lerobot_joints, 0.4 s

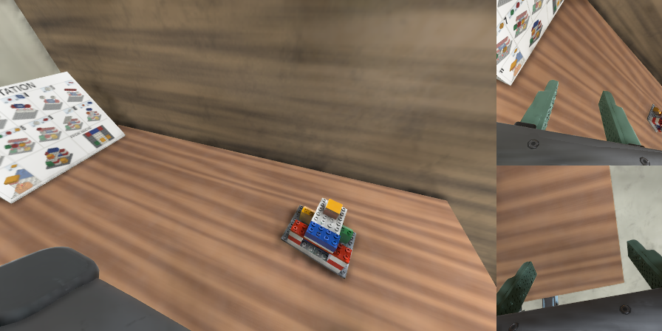R joints 134 78 -75 131 -71 108 -125, 362 -351 200, 1 0 -100, 0 -100 0, 110. L joints 63 104 0 25 -65 110 -32, 255 806 327, 65 -25 -72, 22 -85 48, 50. Torso joints 307. Base. Head 21 42. Camera 223 29 454, 69 27 -67, 36 -93 0
{"right_j1.pos": 134.5, "right_j2.pos": 78.2, "right_j3.pos": -75.1, "right_j4.pos": 130.5, "right_j5.pos": -71.5, "right_j6.pos": 107.6, "right_j7.pos": -124.6, "right_grip.pos": 100, "left_j1.pos": 62.7, "left_j2.pos": 104.1, "left_j3.pos": -0.3, "left_j4.pos": 24.6, "left_j5.pos": -65.2, "left_j6.pos": 109.7, "left_j7.pos": -32.0, "left_grip.pos": 46, "t1.pos": 307.0, "forward.pos": 0.0, "left.pos": 0.0, "turn_left.pos": 0.0, "pan.pos": 21.1, "tilt.pos": 42.0}

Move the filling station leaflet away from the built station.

{"right_j1.pos": 134.5, "right_j2.pos": 78.2, "right_j3.pos": -75.1, "right_j4.pos": 130.6, "right_j5.pos": -71.4, "right_j6.pos": 107.7, "right_j7.pos": -124.4, "right_grip.pos": 100, "left_j1.pos": 61.4, "left_j2.pos": 104.2, "left_j3.pos": 0.2, "left_j4.pos": 23.8, "left_j5.pos": -64.7, "left_j6.pos": 109.7, "left_j7.pos": -32.6, "left_grip.pos": 46, "t1.pos": 307.0, "forward.pos": -8.4, "left.pos": 36.2, "turn_left.pos": -1.7, "pan.pos": 21.0, "tilt.pos": 42.0}
